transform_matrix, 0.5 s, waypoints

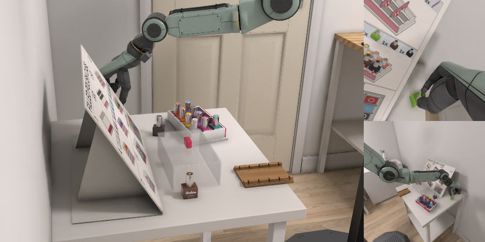R 740 -207 62, 0 0 -100, 94 -34 0, 4, tips 19 39 149, 21 73 151, 8 52 89, -13 48 80. Base. Camera 865 1152 632, -22 -88 -42, -97 23 2
matrix: 0.337 0.941 0.001 0.740 0.941 -0.337 -0.001 -0.207 0.000 0.001 -1.000 0.062; gripper: 0.004; thumb: 0.019 0.039 0.149; index: 0.021 0.073 0.151; middle: 0.008 0.052 0.089; ring: -0.013 0.048 0.080
base: 0.000 0.000 0.000

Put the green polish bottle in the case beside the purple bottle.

matrix: 0.279 0.960 0.018 0.737 0.960 -0.279 -0.009 -0.206 -0.003 0.020 -1.000 0.083; gripper: 0.000; thumb: 0.020 0.048 0.146; index: 0.022 0.064 0.148; middle: 0.008 0.052 0.082; ring: -0.013 0.048 0.074
